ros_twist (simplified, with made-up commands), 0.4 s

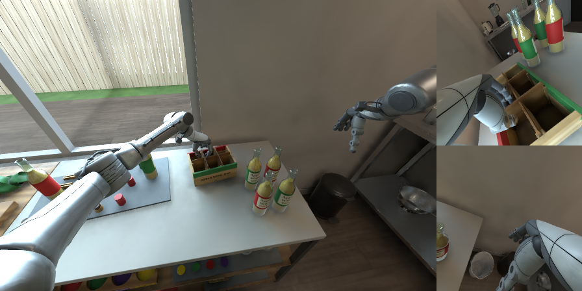R 606 -434 1132, 0 1 -100, 98 -20 -1, 104, tips 9 -10 133, 25 112 135, 7 113 135, -11 113 131. L 756 84 894, -6 -1 -100, -24 97 1, 19, tips 16 -33 134, 26 -68 135, 6 -68 135, -11 -44 72. Base. Camera 141 -1 1487, 76 1 -65, 1 -100 0

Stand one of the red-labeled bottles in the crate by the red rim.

right_twist: {linear: {x: 0.000, y: 0.000, z: 0.000}, angular: {x: 0.00, y: 0.00, z: 0.00}}
right_gripper: {position: 0.104}
right_thumb: {thumb_x: 0.000, thumb_y: 0.000, thumb_z: 0.000}
right_index: {index_x: 0.000, index_y: 0.000, index_z: 0.000}
right_middle: {middle_x: 0.000, middle_y: 0.000, middle_z: 0.000}
right_ring: {ring_x: 0.000, ring_y: 0.000, ring_z: 0.000}
left_twist: {linear: {x: -0.001, y: -0.002, z: 0.096}, angular: {x: 0.00, y: 0.00, z: 0.02}}
left_gripper: {position: 0.041}
left_thumb: {thumb_x: -0.005, thumb_y: 0.028, thumb_z: 0.000}
left_index: {index_x: -0.002, index_y: -0.028, index_z: 0.002}
left_middle: {middle_x: 0.001, middle_y: -0.029, middle_z: 0.000}
left_ring: {ring_x: 0.000, ring_y: 0.000, ring_z: 0.000}
cmd_vel: {linear: {x: 0.000, y: 0.000}, angular: {z: 0.000}}
